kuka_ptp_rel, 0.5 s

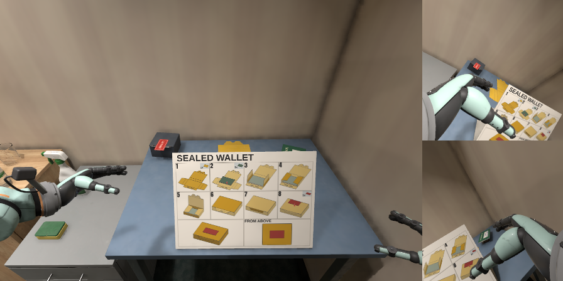R joints -15 37 11 139 47 -40 96, 409 -277 1030, 59 76 -26, 80 -60 5, 81, tips 13 -10 103, 18 89 104, 3 90 105. L joints -26 73 24 135 82 -28 105, 395 298 1079, 38 -89 -23, -85 -44 29, 81, tips 13 10 103, 18 -89 104, 3 -89 105. Torso joints 274. Base. Head 12 31. Camera 129 18 1417, 79 18 -59, 20 -98 -2

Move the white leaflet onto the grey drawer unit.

R: PTP_REL {A1 0.03, A2 0.08, A3 0.09, A4 0.02, A5 0.09, A6 -0.03, A7 0.07}
L: PTP_REL {A1 14.99, A2 -5.29, A3 -9.47, A4 -6.95, A5 0.60, A6 -8.90, A7 1.01}
